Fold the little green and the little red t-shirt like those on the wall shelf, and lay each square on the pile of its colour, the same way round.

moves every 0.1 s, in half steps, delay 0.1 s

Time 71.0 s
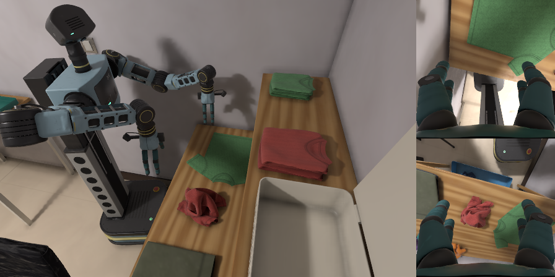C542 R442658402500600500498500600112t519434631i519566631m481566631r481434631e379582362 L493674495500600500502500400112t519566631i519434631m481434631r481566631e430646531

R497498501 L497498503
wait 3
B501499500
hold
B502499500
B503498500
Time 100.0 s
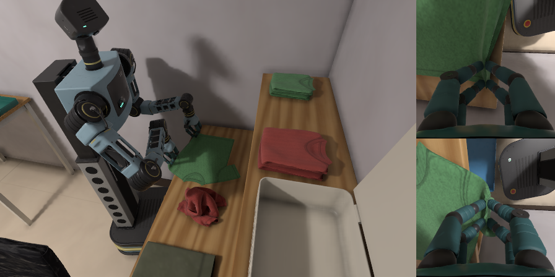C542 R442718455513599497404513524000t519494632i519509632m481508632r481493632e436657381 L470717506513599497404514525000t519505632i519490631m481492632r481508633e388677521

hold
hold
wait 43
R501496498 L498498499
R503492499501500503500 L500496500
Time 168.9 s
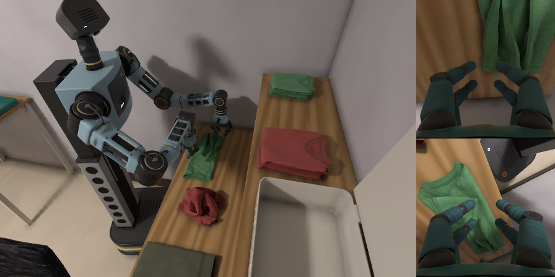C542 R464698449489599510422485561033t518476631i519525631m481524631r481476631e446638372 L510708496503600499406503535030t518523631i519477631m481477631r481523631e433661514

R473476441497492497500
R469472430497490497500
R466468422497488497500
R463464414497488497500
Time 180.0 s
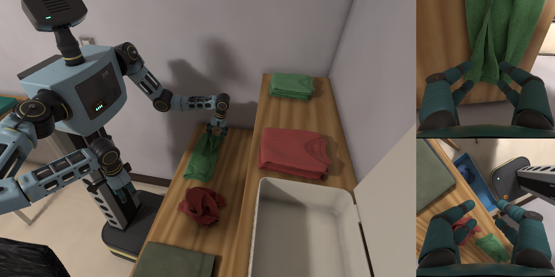C542 R417668371497600504429495571033t518476631i519525631m481524631r481476631e361603320 L501706491485599504402485511042t518529631i519471631m481471631r481529631e434657502

L493482512501468487500i500501500m500501500r500499500
L493490510502468490500t500494499i500510498m500510498r500490498
L493496510501468494500t500497500i500503500m500503500r500497500
L493498510501468494500t500491498i500512497m500513497r500487497
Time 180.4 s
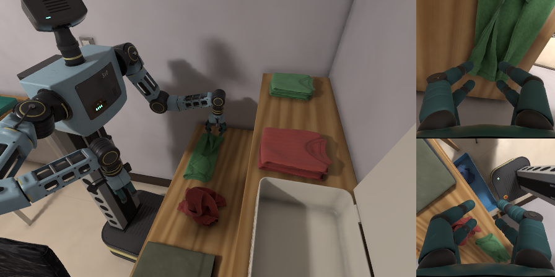C542 R417668371497600504429495571033t518476631i519525631m481524631r481476631e361603320 L500704493491600502401491492033t518526631i519476630m481476631r481524631e430659501

L493500510502466496500t500501501i500498501m500497501r500502501
L493502510502462496500
L493502510502458496500t500504501i500494501m500494501r500506501
L492502509502456496500t500501500
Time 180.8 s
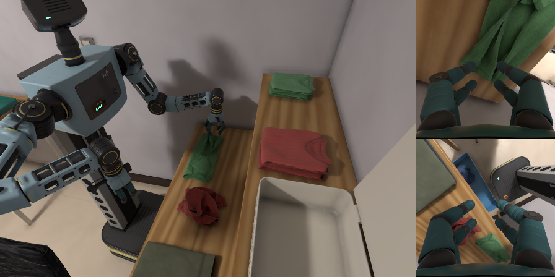C542 R417668371497600504429495571033t518476631i519525631m481524631r481476631e361603320 L499704495493600501405493471034t518526631i519476631m481475631r481525631e428660500

L492502509502454494500
L491504511502452496500
L492504509502450496500
L493504510502450496500
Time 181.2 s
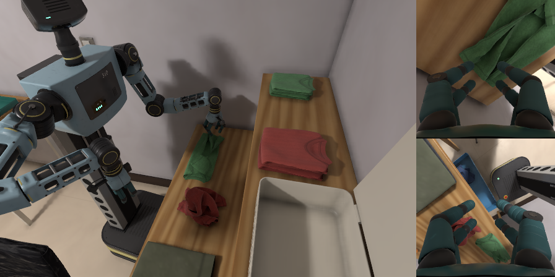C542 R417668371497600504429495571033t518476631i519525631m481524631r481476631e361603320 L498705496495600500416496446036t518526631i519474631m481474631r481526631e425661497

L492504509502450496500
L492504509502452496500
L492504509502452496500
L494504508502454496500
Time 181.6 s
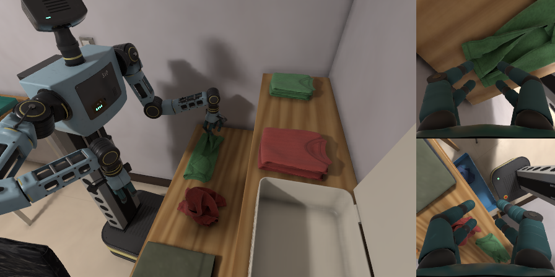C542 R417668371497600504429495571033t518476631i519525631m481524631r481476631e361603320 L497706497497600499435498424036t518526631i519474631m481474631r481526631e423661493

L494504508501456498500
L494502508501460498500
L492502508501462498500
L493502506503466499500
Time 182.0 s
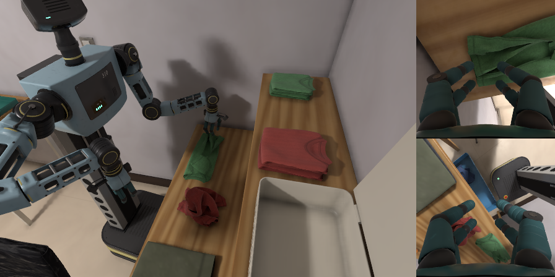C542 R417668371497600504429495571033t518476631i519525631m481524631r481476631e361603320 L497706499499600499456499410036t518526631i519474631m481474631r481526631e422661490

L493502506503470499500
L496502505501474498500
L496502505501478498500
L497502503501484498500
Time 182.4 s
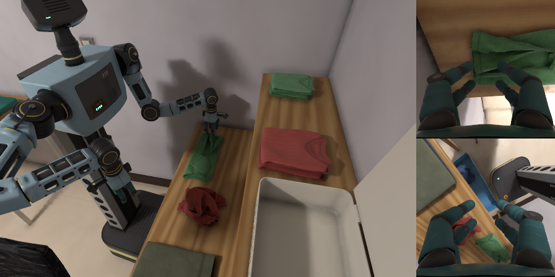C542 R417668371497600504429495571033t518476631i519525631m481524631r481476631e361603320 L496707499500600500471500404036t518526631i519474631m481474631r481526631e421661488

L498500504500490500500
L498500504
L498500504500498500500
hold
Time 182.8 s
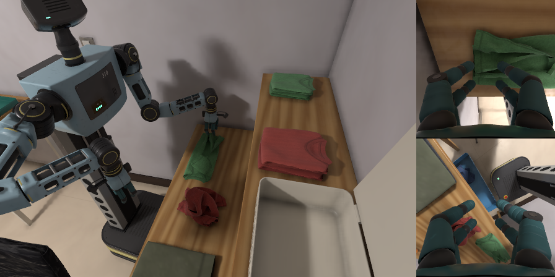C542 R417668371497600504429495571033t518476631i519525631m481524631r481476631e361603320 L496707500500600500475500403036t518526631i519474631m481474631r481526631e421661487

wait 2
L498502499
L500508500
L501516498
L502524496
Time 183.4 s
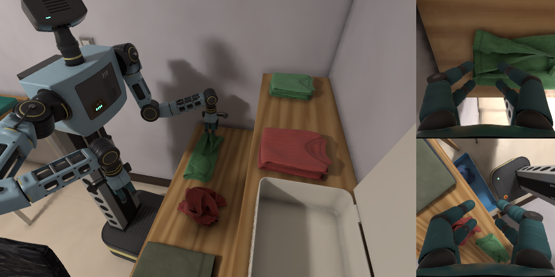C542 R417668371497600504429495571033t518476631i519525631m481524631r481476631e361603320 L496708499500600500475500403036t518526631i519474631m481474631r481526631e421661487

L503530497
L503534497
L503536497
L502534496
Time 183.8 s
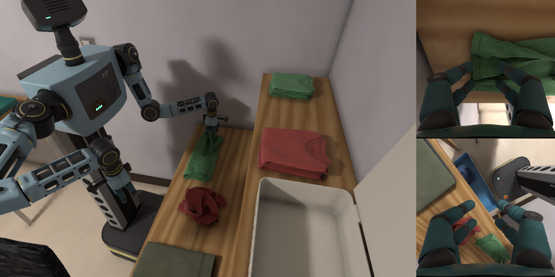C542 R417668371497600504429495571033t518476631i519525631m481524631r481476631e361603320 L497714499500600500475500403036t518526631i519474631m481474631r481526631e421661487

L502530496
L501524498
L500520500
L500514500
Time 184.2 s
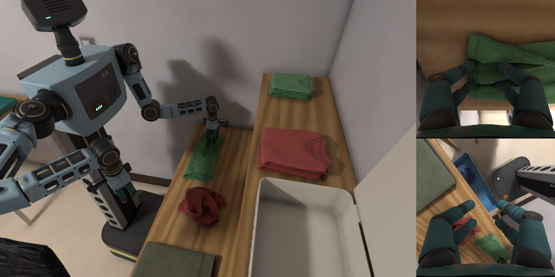C542 R417668371497600504429495571033t518476631i519525631m481524631r481476631e361603320 L497719498500600500475500403036t518526631i519474631m481474631r481526631e421661488

L499512502
L497508501
L497506501
L497506501
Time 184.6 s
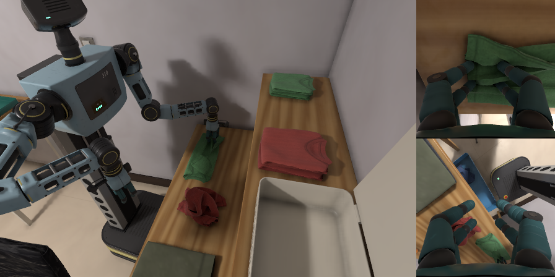C542 R417668371497600504429495571033t518476631i519525631m481524631r481476631e361603320 L497720498500600500475500403036t518526631i519474631m481474631r481526631e421661488

hold
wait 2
L498502499t500495500i500504500m500504500r500495500
L497502497
L498502495t500495500i500505500r500495500
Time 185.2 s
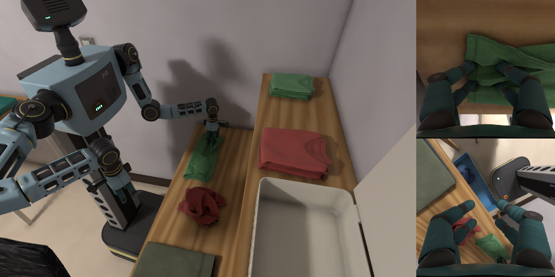C542 R417668371497600504429495571033t518476631i519525631m481524631r481476631e361603320 L497720498500600500475500403030t518522631i519476631m481476631r481523631e421661488

L498502495t500495500i500504500m500504500r500495500
L498502495t500495500i500504500r500495500
L496502494t500495500i500504500m500504500r500495500
L496502494t500494500i500504500r500495500
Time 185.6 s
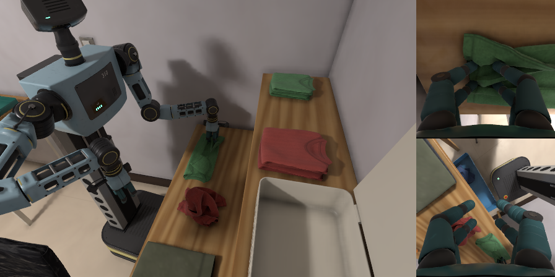C542 R417668371497600504429495571033t518476631i519525631m481524631r481476631e361603320 L497720497500600500475500403020t518517631i519481631m481478631r481518631e421661487

Lt500494500i500504500m500504501r500495500
L497502497t500494500i500504500r500495500
L498502495t500494500i500504500m500499500r500495500
L498504495t500494500i500504500r500495500
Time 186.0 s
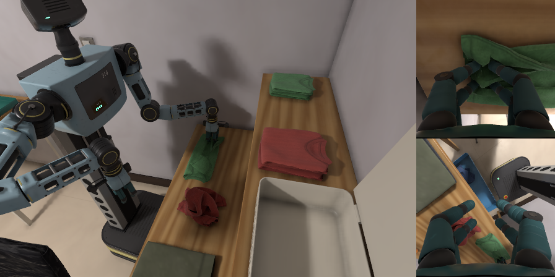C542 R417668371497600504429495571033t518476631i519525631m481524631r481476631e361603320 L497720496500600500475500403009t518510631i519485631m481480631r481513631e421661487

L498504495t500494500i500499500r500495500
Lt500494500r500495500
L497502497t500494499m500499500r500494500
Lr500494500
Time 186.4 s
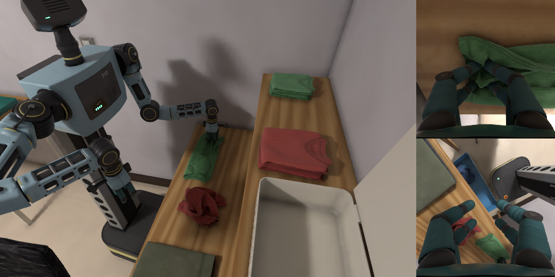C542 R417668371497600504429495571033t518476631i519525631m481524631r481476631e361603320 L496720495500600500475500403003t518503632i519484631m481477631r481508631e421661486

Lr500494499
Lt500499500
Lt500490495i500516494m500516496r500485492
L498498499t500481488i500530484m500530487r500473481
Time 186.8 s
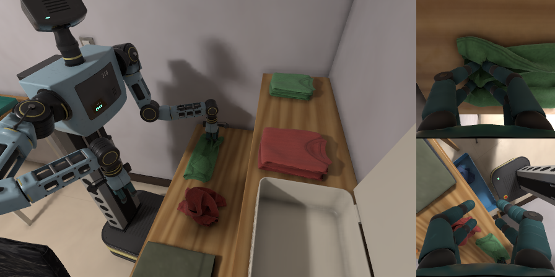C542 R417668371497600504429495571033t518476631i519525631m481524631r481476631e361603320 L496720495500600500475500403001t518501631i519484631m481478630r481501630e420661486

L497492497500500500500t500475482i500539475m500538479r500467473
L497480492503500499500
L494470489505500498500r500471475
L493462486505500498500
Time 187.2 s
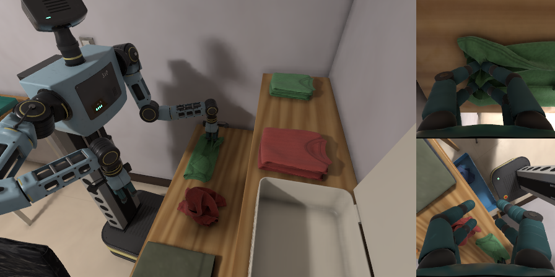C542 R417668371497600504429495571033t518476631i519525631m481524631r481476631e361603320 L496718494501600501475502403000t518500631i519485631m481482629r481498628e419661485

L492460483505500498500
L494460484505500498500e494502499
L496462485506500501500e496504509
L496468489504500500500e499504513
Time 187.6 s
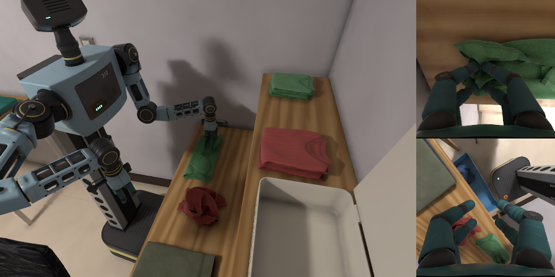C542 R417668371497600504429495571033t518476631i519525631m481524631r481476631e361603320 L495711491502600505475505403000t518500631i519484631m481483629r481498628e418661484

L497478492
L497488497502500501500
hold
hold
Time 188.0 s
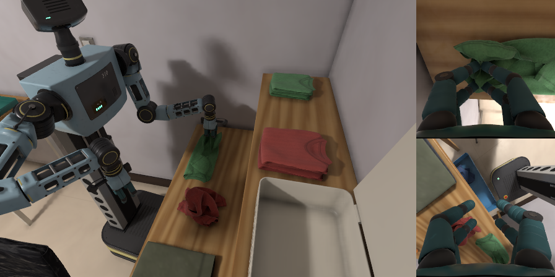C542 R417668371497600504429495571033t518476631i519525631m481524631r481476631e361603320 L495708490502600507475507403000t518500631i519484631m481483629r481498628e418661485

hold
hold
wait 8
Le502506531
L501498503e504510571
